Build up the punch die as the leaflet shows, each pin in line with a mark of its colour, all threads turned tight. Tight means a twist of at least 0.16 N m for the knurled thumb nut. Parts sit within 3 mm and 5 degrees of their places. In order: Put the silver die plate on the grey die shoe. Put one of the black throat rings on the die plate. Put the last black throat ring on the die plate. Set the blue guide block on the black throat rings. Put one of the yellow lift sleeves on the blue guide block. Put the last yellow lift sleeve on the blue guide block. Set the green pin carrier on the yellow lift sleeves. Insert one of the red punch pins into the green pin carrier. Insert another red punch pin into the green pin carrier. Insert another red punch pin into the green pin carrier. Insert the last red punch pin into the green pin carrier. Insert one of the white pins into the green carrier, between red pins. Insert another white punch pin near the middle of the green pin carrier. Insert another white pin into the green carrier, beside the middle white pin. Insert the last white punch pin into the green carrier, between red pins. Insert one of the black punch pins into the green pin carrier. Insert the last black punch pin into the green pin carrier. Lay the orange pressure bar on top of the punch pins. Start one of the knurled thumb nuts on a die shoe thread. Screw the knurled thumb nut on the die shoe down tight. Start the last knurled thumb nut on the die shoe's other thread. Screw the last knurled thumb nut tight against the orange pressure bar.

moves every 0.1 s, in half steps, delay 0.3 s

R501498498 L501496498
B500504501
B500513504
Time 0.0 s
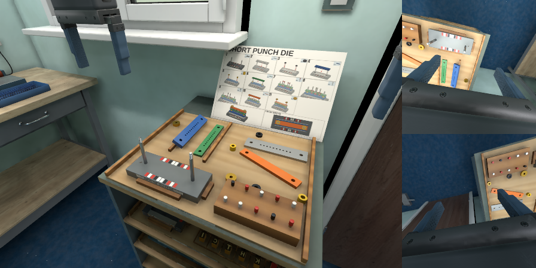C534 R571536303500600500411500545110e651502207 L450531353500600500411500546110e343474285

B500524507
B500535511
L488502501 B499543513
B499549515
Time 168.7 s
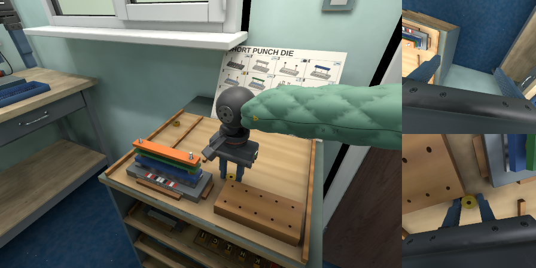C534 R518606348500600500415500553028e605523260 L393531369500600500407500537110e293474290

hold
hold
R501472498500492500500
R499444498500484500500e495480497
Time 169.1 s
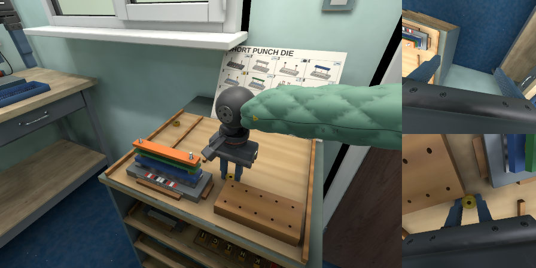C534 R517606347500600500415500553027e605522260 L393531369500600500407500537110e293474290

R495426495500474500500e491472498
R486416496500466500500e490472501
R473418493500462500500e486476508
R462428492500462500500e482480516
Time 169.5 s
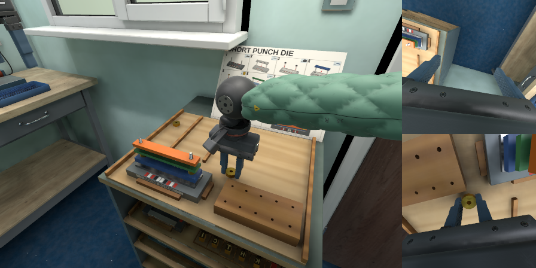C534 R517598347500600500411500545027e604520259 L393531369500600500407500537110e293474290

R449438490500462500500e476480524
R438444486501462502500e471482531
R429456485500462500500e467486538
R429466485500464500500e467488538
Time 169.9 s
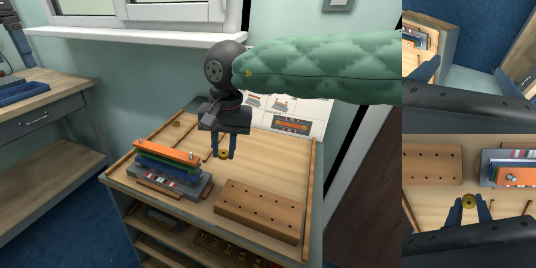C534 R510582346500600500402500518027e602513259 L393531369500600500407500537110e293474290

R446484486500472500500
R466496491501480502500
R486502494501490502500
R497500497
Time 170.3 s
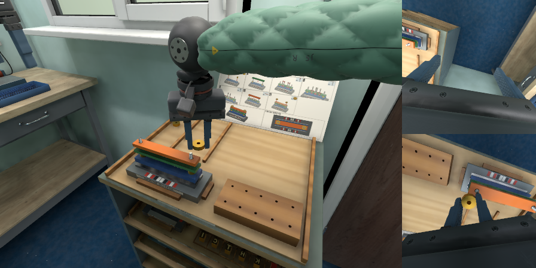C534 R495573344500600500400500490027e595508265 L392531369500600500407500537110e293474290

hold
hold
R499504498
R501512498
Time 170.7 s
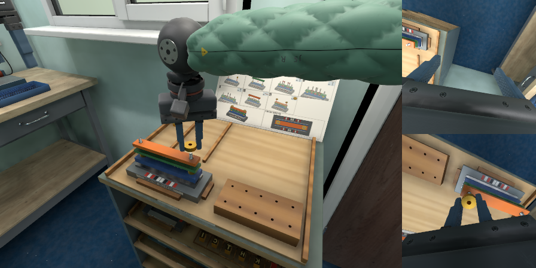C534 R492574343500600500401500484027e594509268 L393531369500600500407500537110e293474290

R501516498
R501514498
R501512498
R501514498
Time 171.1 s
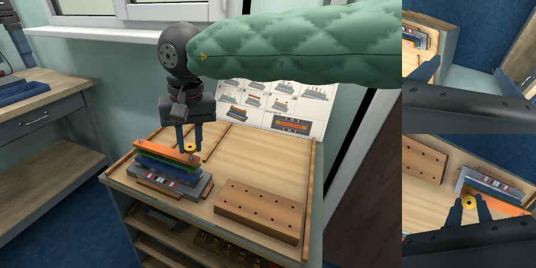C534 R492576343500600500401500484027e594510268 L392531369500600500407500537110e293474290

hold
hold
hold
hold
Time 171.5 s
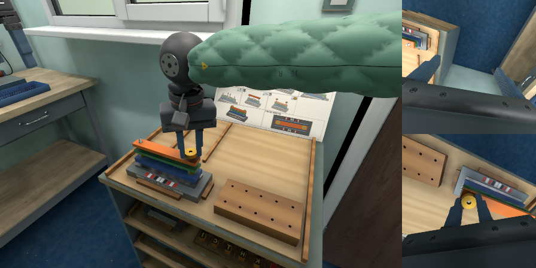C534 R492579343500600500401500484027e594512269 L393531369500600500407500537110e293474290

R499498498500528500500e493492504
R499498498500558500500
R499498498500580500500e488478501
R501498498500596500500
R501498498500600500500e485472500
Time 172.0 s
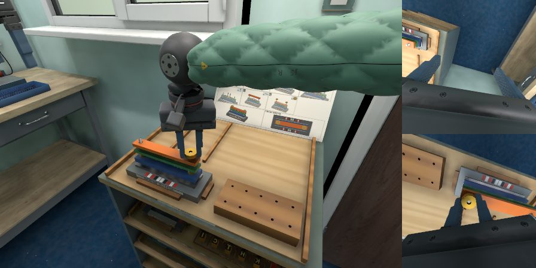C534 R492579343500600500400500498027e593510269 L393531369500600500407500537110e293474290

R501498498500602500500
R501498498500602500500e481468499
R501498498500602500500
R501498498500602500500e479466500
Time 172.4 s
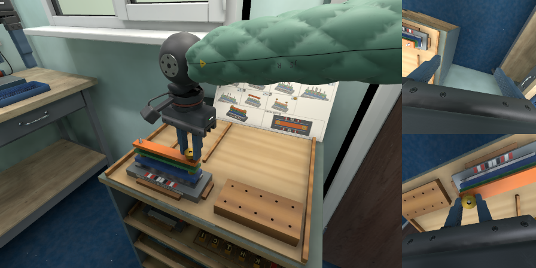C534 R492579343500600500423500564027e591504267 L393531369500600500407500537110e293474290

R501498498500604500500
R501498498500602500500e475462499
R501498498500602500500
R501498498500602500500e470462498
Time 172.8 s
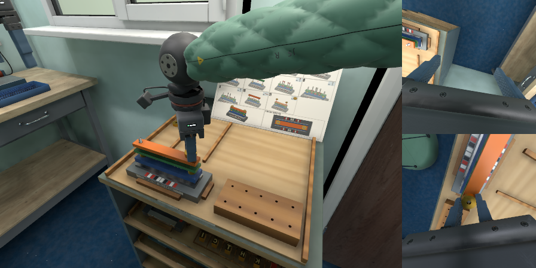C534 R492580343500600500490500600027e588496265 L393531369500600500407500537110e293474290

R501498498500602500500
R499498498500600500500e464458498
R499498498500604500500
R499498498500604500500e458454497
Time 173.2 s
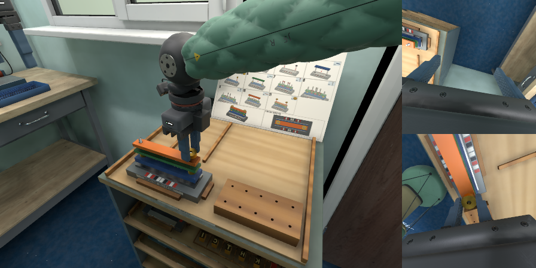C534 R492580343500600500563500578027e583486263 L393531369500600500407500537110e293474290

R501498498500604500500
R501498498500600500500e452456499
R499498498500600500500
R499498498500600500500e441454498
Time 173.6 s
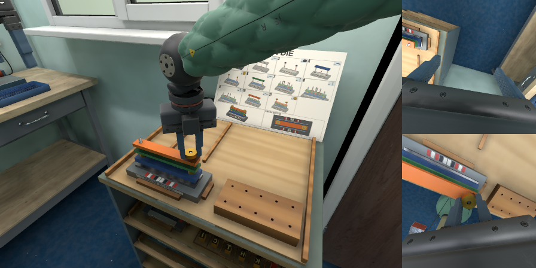C534 R492580343500600500599500510027e575475260 L393531369500600500407500537110e293474290

R499498498500600500500
R499498498500602500500
R499496498500602500500e429454499
R499496498500600500500
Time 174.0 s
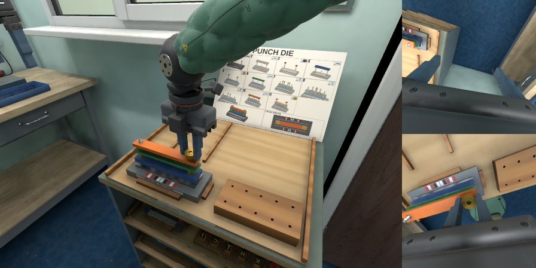C534 R492580343500600500578500438027e564464257 L393531369500600500407500537110e293474290

R499496498500598500500
R499496498500584500500e464488506
R499496498500566500500e510514514
R499496498501538502500e521520515
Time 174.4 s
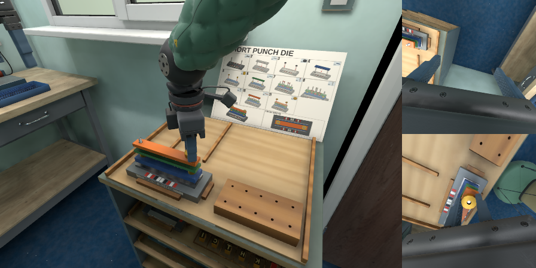C534 R492580343500600500513500401027e549453255 L393531369500600500407500537110e293474290

R499496498501512502511
hold
hold
hold
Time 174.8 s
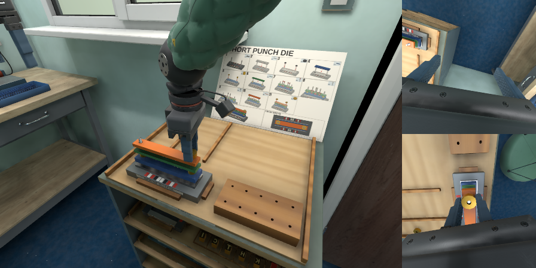C534 R492580343500600500472500404027e546451254 L393531369500600500407500537110e293474290

hold
hold
hold
R501498496500470500500e559546525
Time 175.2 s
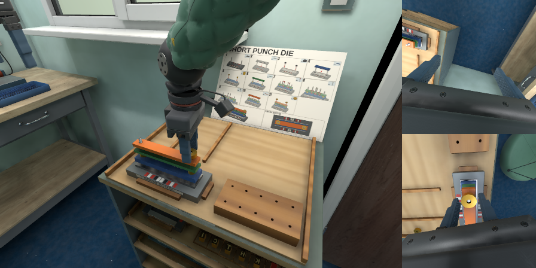C534 R492580343500600500472500404038e546451254 L392531369500600500407500537110e293474290

R501498496500440500500e612586535
R506500498500418500500e605590534
R504498499500406500500
R498496499502396499500
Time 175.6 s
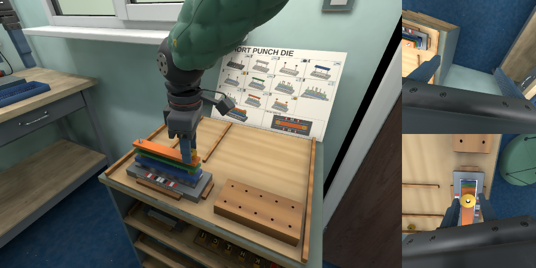C534 R491579343500600500488500401038e551454255 L392531368500600500407500537110e293474290

R497496497502396499500
R499498496500396500500e544560523
R501498498500398500500
R501498498500398500500
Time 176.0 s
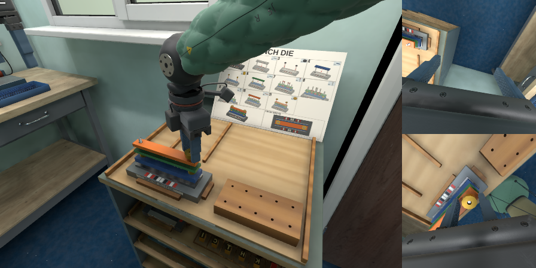C534 R492580343500600500557500418038e570470259 L393531369500600500407500537110e293474290

R503498497501398502500e533556520
R501498498501398502500
R499498496500396500500
R499498498500398500500e519548522
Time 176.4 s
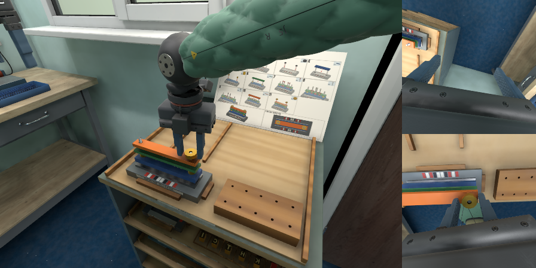C534 R492580343500600500598500482038e580482262 L393531369500600500407500537110e293474290

R501498498500398500500
R501498498500398500500e517544516
R501498498500398500500
R501498498500396500500
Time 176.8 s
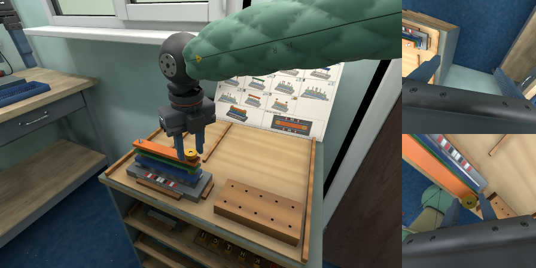C534 R492579343500600500582500558038e586492265 L393531369500600500407500537110e293474290

R501498498501396502500e513546517
R501498498501398502500
R501498496502396499500e507540517
R499498496502394499500
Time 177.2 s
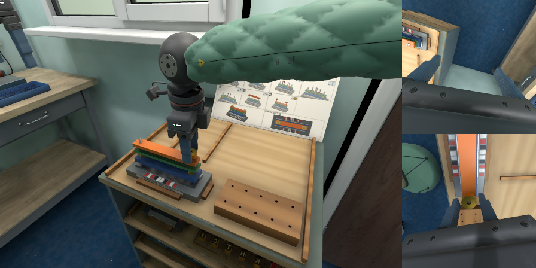C534 R492580343500600500517500599038e590501267 L393531369500600500407500537110e293474290

R499496498500396500500e508538514
R501498498500398500500
R501498498500398500500e504534513
R501500498500398500500
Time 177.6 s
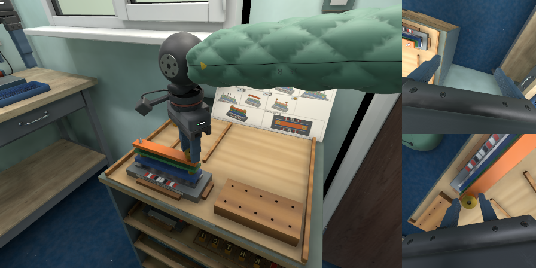C534 R492580343500600500441500581038e593509268 L393531369500600500407500537110e293474290

R501496498500398500500e504534513
R501498498500414500500
R501498498500434500500
R501500498500464500500
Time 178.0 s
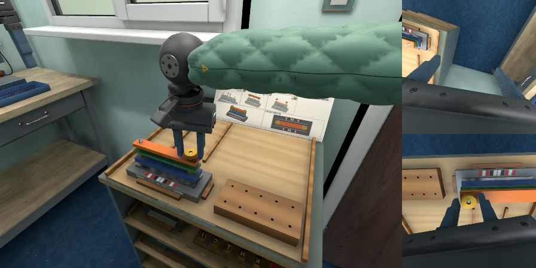C534 R492580343500600500401500516038e595516270 L393531369500600500407500537110e293474290

hold
hold
R501498496500500500478
hold
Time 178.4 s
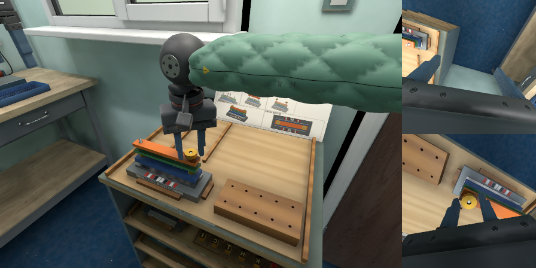C534 R492580343500600500403500476038e596521271 L393531369500600500407500537110e293474290

hold
hold
hold
hold
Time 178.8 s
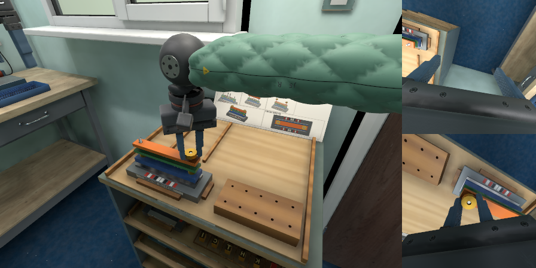C534 R492580343500600500403500475029e596521271 L393531369500600500407500537110e293474290

R499498498502530499500e493490504
R499498498500560500500
R499496498500582500500e492480500
R501496498500596500500
R501496498500602500500e491476498
R501496498500602500500
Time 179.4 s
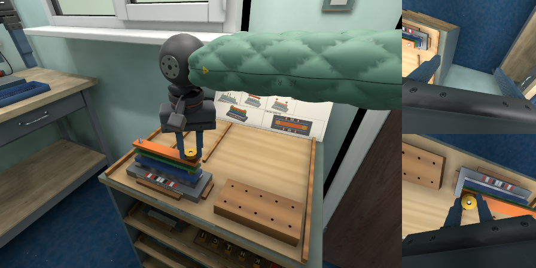C534 R492580343500600500400500497029e595518271 L393531369500600500407500537110e293474290

R501496498500602500500e487472499
R501496498500606500500
R501496498500602500500e485472500
R501496498500604500500
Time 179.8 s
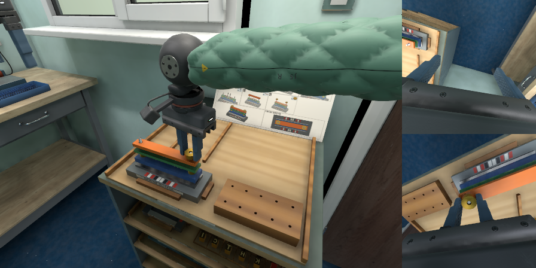C534 R492580343500600500425500566029e594512269 L393531369500600500407500537110e293474290

R501496498500602500500e481468499
R501496498500604500500
R501496498500602500500e479466500
R501496498500602500500
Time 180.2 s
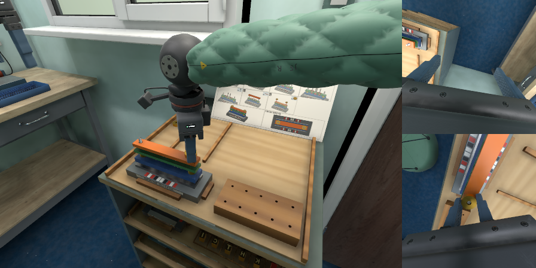C534 R492580343499600500494500600029e592505267 L393531369500600500407500537110e293474290

R501496498500602500500
R501496498498604501500e473462499
R501496498498604501500
R501496498500606500500
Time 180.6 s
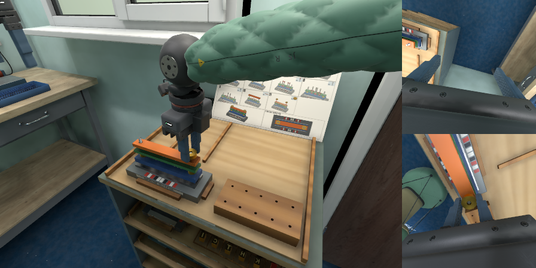C534 R492580343499600500566500575029e588496265 L393531369500600500407500537110e293474290

R501496496500604500500e468460499
R501496496499602498500
R499496496500604500500
R499496496500602500500e458456499
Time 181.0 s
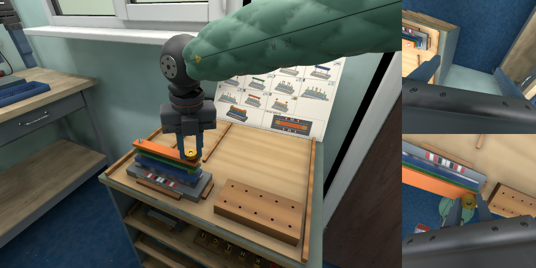C534 R492580343499600500600501504029e583487263 L393531369500600500407500537110e293474290

R499494496500602500500
R499494496500600500500e451454497
R499494498498604501500
R499494498500600500500
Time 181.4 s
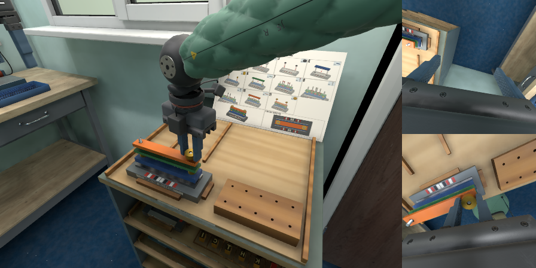C534 R492580343500600500573500432029e575476261 L393531369500600500407500537110e293474290

R499494498500588500500
R499494498500566500500e455470502
R501494498500536500500
R501494498500512500510
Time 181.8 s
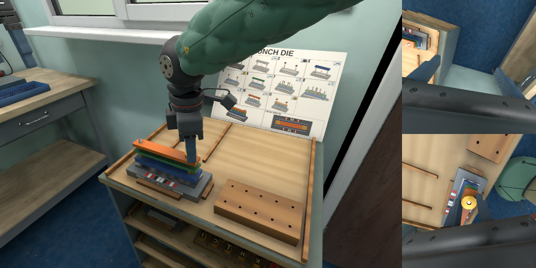C534 R492580343500600500506500400029e565465258 L393531369500600500407500537110e293474290

hold
hold
hold
hold
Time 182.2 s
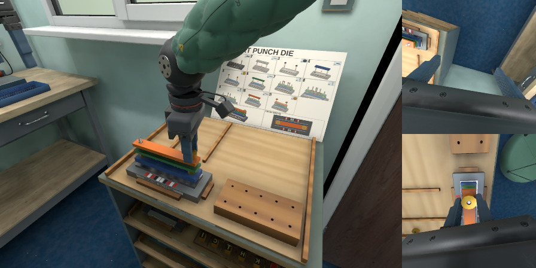C534 R492580343500600500474500403028e559460257 L392531369500600500407500537110e293474290

hold
R499498498500470500500
R499498498500440500500
R503500497501418502500
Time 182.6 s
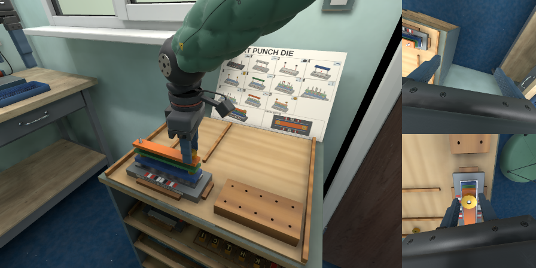C534 R492580343500600500474500403038e559459257 L393531369500600500407500537110e293474290

R503498497501404502500
R501498498502400499500e546558522
R499498498502398499500
R499498496500398500500e538556524
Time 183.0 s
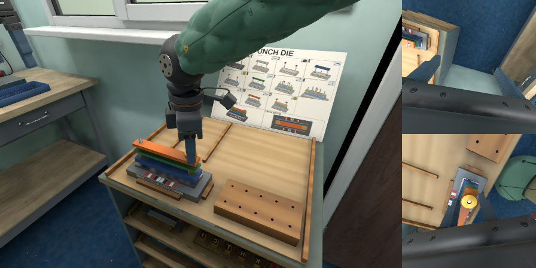C534 R492580343500600500523500403038e566466258 L393531369500600500407500537110e293474290

R501498498500398500500
R501496498500394500500
R501498498500396500500e529554521
R501498498500396500500
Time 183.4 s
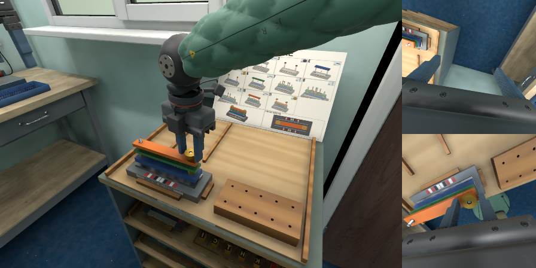C534 R492580343500600500585500447038e576477261 L392531369500600500407500537110e293474290

R501498496500396500500e524552518
R501498496501396502500
R501498498501396502500e519548517
R501498498500396500500
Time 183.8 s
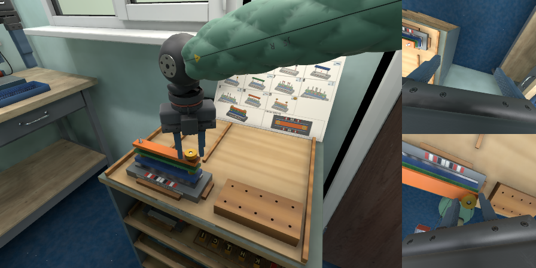C534 R492580343500600500597500523038e584488264 L393531369500600500407500537110e293474290

R499498498502396499500e514544519
R499498498500398500500
R501496498500394500500e513544515
R501498498501398502500
